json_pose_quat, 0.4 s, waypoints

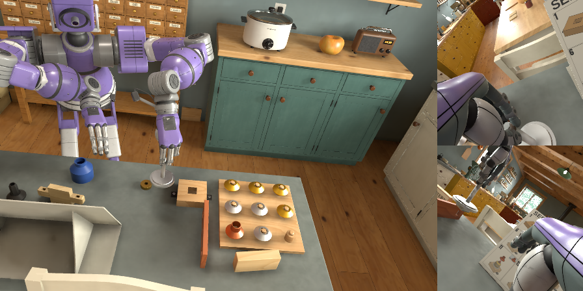R 459 38 140, 51 0 -86, 86 9 51, 96, tips 15 -12 123, 21 106 124, 4 106 125, -13 107 122. L 633 202 218, 0 0 -100, -100 0 0, 3, tips 16 -37 124, 24 -55 125, 7 -54 126, -10 -42 56. Base. Camera 1355 15 888, -70 34 -62, 33 93 14
{"right": {"position": [0.459, 0.038, 0.140], "rotation": [0.195, 0.652, 0.711, 0.178], "gripper": 0.096, "thumb": [0.015, -0.012, 0.123], "index": [0.021, 0.106, 0.124], "middle": [0.004, 0.106, 0.125], "ring": [-0.013, 0.107, 0.122]}, "left": {"position": [0.633, 0.202, 0.218], "rotation": [0.001, -0.707, 0.707, 0.000], "gripper": 0.003, "thumb": [0.016, -0.037, 0.124], "index": [0.024, -0.055, 0.125], "middle": [0.007, -0.054, 0.126], "ring": [-0.010, -0.042, 0.056]}, "base": [0.000, 0.000, 0.000]}

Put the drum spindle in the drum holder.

{"right": {"position": [0.473, 0.037, 0.124], "rotation": [0.218, 0.641, 0.707, 0.205]}, "left": {"position": [0.633, 0.203, 0.220], "rotation": [0.000, -0.707, 0.707, 0.000], "gripper": 0.000, "thumb": [0.016, -0.046, 0.122], "index": [0.023, -0.052, 0.124], "middle": [0.006, -0.048, 0.123]}}
